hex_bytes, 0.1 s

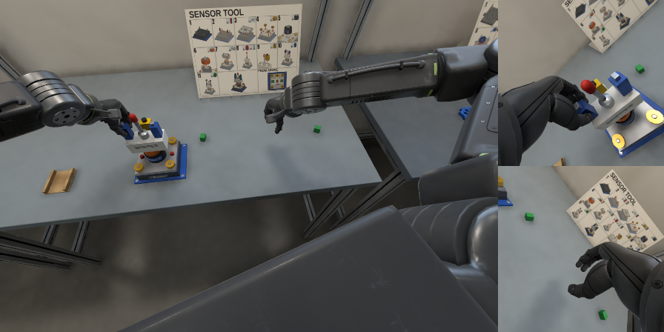R 73 451 433, 0 100 0, -38 0 93, 33, tips 12 16 105, 19 62 106, 5 62 106, -8 33 56, -18 33 50. L -327 410 378, -1 100 0, 10 0 -99, 17, tips 14 -24 104, 21 -54 106, 4 -53 106, -9 -36 47, -18 -35 43. Base. Head -23 57. Camera 583, 0 84 54, 100 0 0

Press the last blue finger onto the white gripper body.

80080080080080080095680080080080080080080080080080080080080080080080080381F800800800FB0800800800800800800800800800800800800800800800800800800800800
